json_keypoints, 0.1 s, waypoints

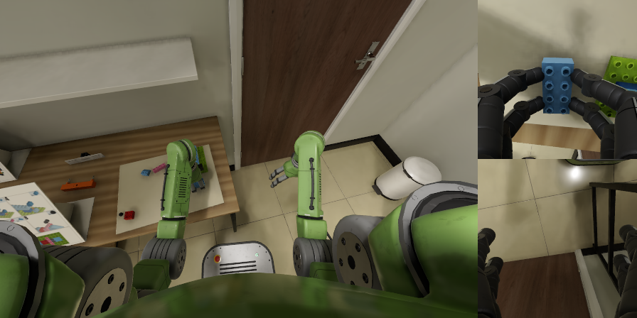R 388 -246 102, 0 0 -100, 0 100 0, 126, tips 18 -74 147, 18 74 147, -18 74 147, -18 -74 147. L 432 154 50, 0 0 -100, 95 30 0, 25, tips 18 20 145, 18 -21 146, -18 -21 146, -18 20 146. Base. Camera 100 -6 782, 52 -5 -86, -9 -100 0
{"right": {"points": [388.1, -246.0, 221.8, 387.9, -319.1, 101.9, 387.8, -173.0, 101.8], "thumb": [18.4, -73.8, 146.7], "index": [18.4, 73.7, 146.7], "middle": [-18.4, 73.7, 146.7], "ring": [-18.4, -73.6, 146.7]}, "left": {"points": [432.2, 154.5, 170.2, 453.3, 161.0, 50.2, 410.8, 147.8, 50.2], "thumb": [18.0, 20.0, 145.4], "index": [18.4, -20.6, 145.9], "middle": [-18.4, -20.7, 146.1], "ring": [-18.4, 19.9, 146.0]}, "base": [0.0, 0.0, 0.000]}

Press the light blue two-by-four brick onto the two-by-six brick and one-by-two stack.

{"right": {"points": [387.8, -245.8, 221.9, 387.7, -318.9, 101.9, 387.7, -172.8, 101.9]}, "left": {"points": [479.3, 159.1, 208.1, 490.6, 168.7, 88.1, 467.6, 149.3, 88.2], "thumb": [18.1, -10.0, 129.3], "index": [18.4, 22.0, 119.5], "middle": [-18.4, 22.9, 119.7], "ring": [-18.4, -24.2, 118.6]}, "base": [-0.3, 0.6, 0.000]}
